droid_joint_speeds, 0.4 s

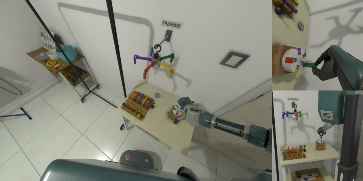R joints 61 70 -105 115 -6 -53 54, 494 -312 169, 33 -53 -78, 87 48 5, 1, tips 15 34 124, 16 55 126, 6 45 63, -10 43 56, -22 42 51. Torso joints 840. Base. Camera 126 4 787, 60 8 -80, 13 -99 0

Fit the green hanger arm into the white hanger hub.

[-0.06, 0.02, 0.03, 0.00, -0.10, 0.05, 0.17, 1.00, 0.000, 0.000, 0.000, 0.000, 0.000, 0.000, 0.000, 0.000, 0.000, 0.000, 0.000, 0.000, 0.000, 0.000, 0.000, 0.000, 0.000, 0.000, 0.000]
